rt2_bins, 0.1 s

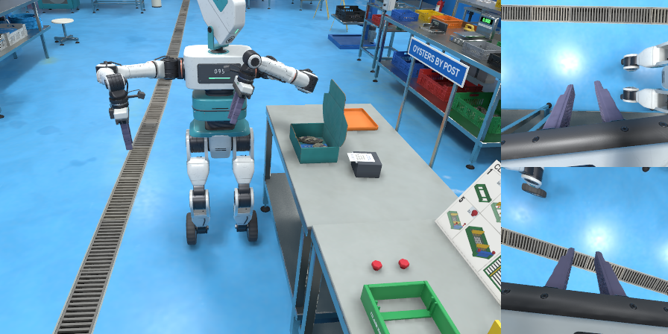R 511 -379 219, -1 5 -100, 99 15 0, 40. L 442 43 289, 4 -30 -95, -99 -15 0, 40. Base. Camera 1942 -43 972, -85 9 -52, 10 99 2

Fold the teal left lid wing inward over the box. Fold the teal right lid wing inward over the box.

0 128 128 128 128 128 128 175 128 128 128 128 128 128 175 127 128 130
